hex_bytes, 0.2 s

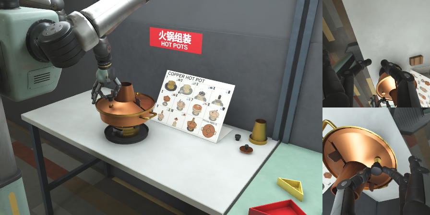R -235 503 1280, 6 98 17, -94 12 -32, 23, tips 0 -21 144, 23 81 144, 0 20 146, -23 78 145. L -499 424 1515, 1 100 0, 81 -1 58, 21, tips 0 20 145, 23 -102 129, 0 -19 146, -23 -103 129. Base. Camera 748, 0 40 92, 100 -1 0

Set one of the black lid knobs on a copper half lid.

8057F080E800800800EF5800800800800800800800800800800800800800800800800800800D3F800800800800800800800800800800800800800800800
